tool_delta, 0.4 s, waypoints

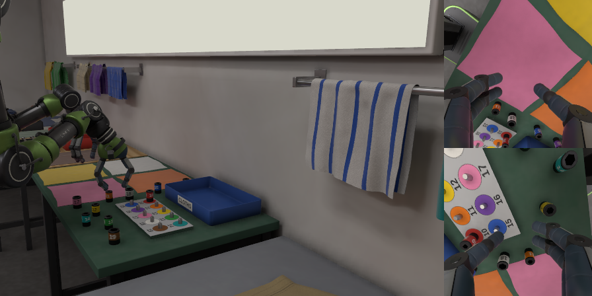R -342 394 1266, 1 100 0, -96 1 -27, 40, tips 0 -29 145, 12 28 146, -12 27 146. L -497 353 1473, 0 100 0, 43 0 90, 45, tips 0 32 145, 12 -30 147, -12 -30 147. Base. Camera 487, 0 21 98, 100 0 0

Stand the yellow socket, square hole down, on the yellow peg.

R520559513499500497501t500500500i500500500m500499500 L499500500500501500501t500500500i500500500m500500500 B501500500
